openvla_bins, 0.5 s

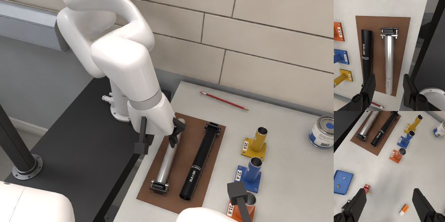R 130 231 508, 9 26 96, 98 -21 -3, 89. L -16 70 791, 21 66 72, -94 -6 33, 57. Camera 1544, 1 -65 -76

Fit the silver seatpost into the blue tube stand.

128 128 128 128 128 128 255 143 152 174 128 128 128 163
